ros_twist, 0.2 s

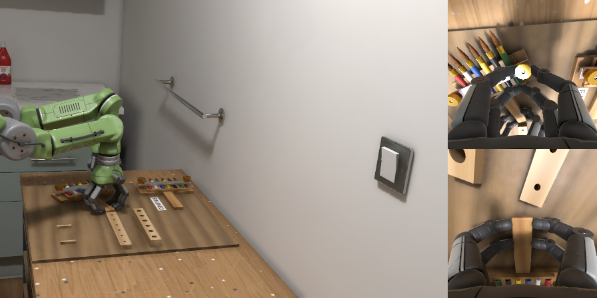R 536 40 10, 0 0 -100, -93 -36 0, 27, tips 18 -22 129, 18 21 129, -18 21 129, -18 -22 129. L 555 185 57, 0 0 -100, 100 -9 0, 18, tips 20 18 145, 18 -16 146, -18 -5 145, -18 5 145. Base. Camera 223 -1593 701, 37 89 -27, 93 -36 9

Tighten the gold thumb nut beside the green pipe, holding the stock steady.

right_twist: {linear: {x: 0.000, y: 0.000, z: 0.000}, angular: {x: 0.00, y: 0.00, z: 0.00}}
right_gripper: {position: 0.012}
right_thumb: {thumb_x: 0.000, thumb_y: 0.000, thumb_z: 0.000}
right_index: {index_x: 0.000, index_y: 0.000, index_z: 0.000}
right_middle: {middle_x: 0.000, middle_y: 0.000, middle_z: 0.000}
right_ring: {ring_x: 0.000, ring_y: 0.000, ring_z: 0.000}
left_twist: {linear: {x: 0.000, y: 0.000, z: 0.000}, angular: {x: 0.00, y: 0.00, z: 0.00}}
left_gripper: {position: 0.019}
left_thumb: {thumb_x: 0.005, thumb_y: 0.061, thumb_z: 0.020}
left_index: {index_x: 0.000, index_y: -0.092, index_z: 0.036}
left_middle: {middle_x: 0.000, middle_y: -0.082, middle_z: 0.042}
left_ring: {ring_x: 0.000, ring_y: 0.082, ring_z: 0.042}
cmd_vel: {linear: {x: 0.000, y: 0.000}, angular: {z: 0.00}}
